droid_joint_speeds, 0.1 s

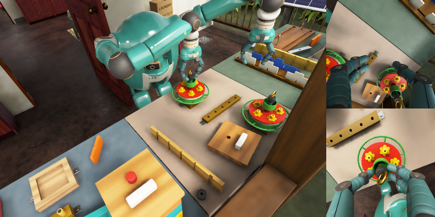R joints 126 33 -62 101 103 -102 -161, 394 54 147, 2 0 -100, -18 -98 0, 29, tips 0 -24 145, 12 23 146, -12 23 147. L joints 144 82 -100 94 -64 97 83, 507 300 191, -3 1 -100, 72 70 -2, 53, tips 0 36 145, 12 -35 147, -12 -35 147. Torso joints 378. Base. Camera 996 -331 654, -67 25 -70, 44 89 -10

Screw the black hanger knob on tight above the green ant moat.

[0.00, 0.00, 0.00, 0.00, 0.00, 0.00, 0.00, 0.83, 0.000, 0.000, 0.000, 0.000, 0.000, 0.000, 0.000, 0.000, 0.000, 0.00, 0.00, 0.00, 0.00, 0.00, 0.00, 0.00, 0.57, 0.000, 0.000, 0.000, 0.000, 0.000, 0.000, 0.000, 0.000, 0.000, 0.000, 0.000, 0.000, 0.00]
